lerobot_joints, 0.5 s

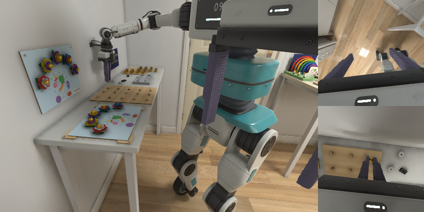R joints 92 96 -105 91 -94 72 -144, 347 -609 62, 7 -6 -100, -64 -77 0, 13. L joints -35 128 38 119 116 -73 48, 385 275 217, 0 0 -100, 0 -100 0, 128. Torso joints 372. Base. Camera 586 353 352, -49 -75 -45, -84 54 2
{"right_j1.pos": 91.6, "right_j2.pos": 95.5, "right_j3.pos": -105.4, "right_j4.pos": 91.2, "right_j5.pos": -93.8, "right_j6.pos": 71.9, "right_j7.pos": -143.7, "right_grip.pos": 10, "left_j1.pos": -34.6, "left_j2.pos": 128.1, "left_j3.pos": 37.9, "left_j4.pos": 118.5, "left_j5.pos": 116.1, "left_j6.pos": -73.3, "left_j7.pos": 47.8, "left_grip.pos": 100, "t1.pos": 372.3, "forward.pos": 0.0, "left.pos": 0.0, "turn_left.pos": 0.0}

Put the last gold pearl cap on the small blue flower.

{"right_j1.pos": 89.4, "right_j2.pos": 90.7, "right_j3.pos": -101.0, "right_j4.pos": 109.2, "right_j5.pos": -98.3, "right_j6.pos": 77.1, "right_j7.pos": -113.1, "right_grip.pos": 5, "left_j1.pos": -34.6, "left_j2.pos": 128.1, "left_j3.pos": 37.9, "left_j4.pos": 118.5, "left_j5.pos": 116.1, "left_j6.pos": -73.3, "left_j7.pos": 47.8, "left_grip.pos": 100, "t1.pos": 372.4, "forward.pos": -0.1, "left.pos": 0.0, "turn_left.pos": 0.0}
